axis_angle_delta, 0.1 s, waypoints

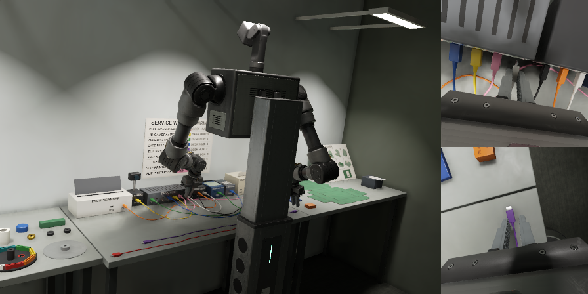R 160 -481 815, 2 -35 -94, -100 -5 0, 19. L 498 16 806, 31 2 -95, 7 -100 1, 11. Base. Camera -1192 1019 1436, 81 -57 -17, -56 -82 10

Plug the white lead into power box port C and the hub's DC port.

right position: 0.0 0.0 0.0
left position: 0.3 0.0 0.0; rotation: -0.06 1.00 -0.02 0.8; gripper: 0.0
base: 0.0 0.0 0.0
